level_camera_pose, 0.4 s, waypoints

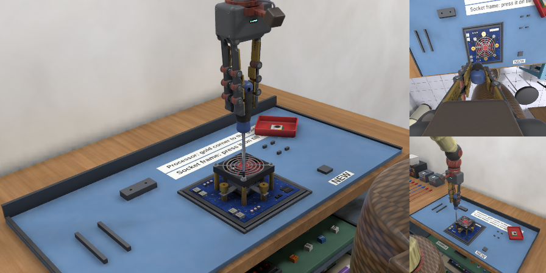R 58 341 859, -1 100 0, 80 0 60, 31. Camera 596, -2 43 90, 100 4 0
R514585465499600500580500560031

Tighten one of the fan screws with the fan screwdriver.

R514586464500600500597500476022
